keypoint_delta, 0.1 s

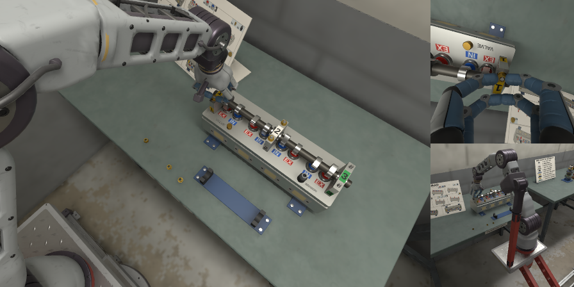R -3 580 435, 8 98 18, -91 0 41, 9, tips 19 -13 131, 18 12 130, -18 4 129, -18 -6 129. Base. Camera 1639, -1 91 42, 100 1 0

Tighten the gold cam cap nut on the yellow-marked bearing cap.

R498501501503500484530500491t499522482i500467472m500471473r500529473 B500500500
